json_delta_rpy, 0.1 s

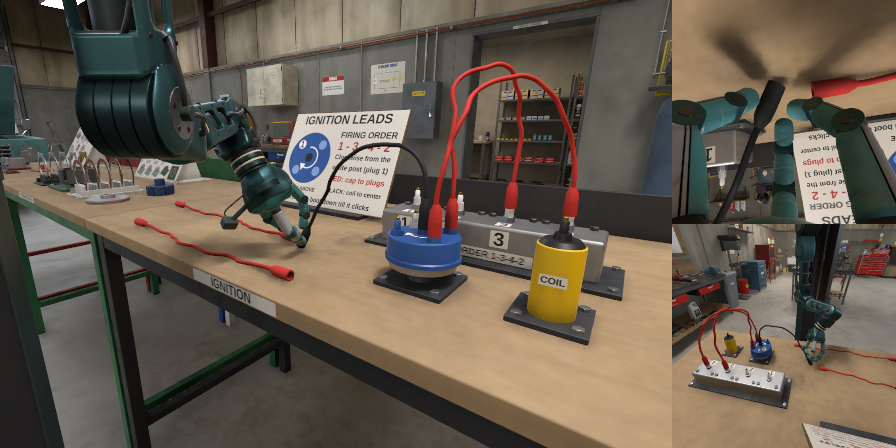R 334 243 42, 58 26 -77, 15 90 41, 22, tips 0 -34 153, 10 6 152, -11 6 152. Base. Camera 103 -427 234, 42 87 -25, 90 -43 0

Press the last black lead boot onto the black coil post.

{"arm": {"position": {"x": 2.3, "y": 0.1, "z": -2.4}}}
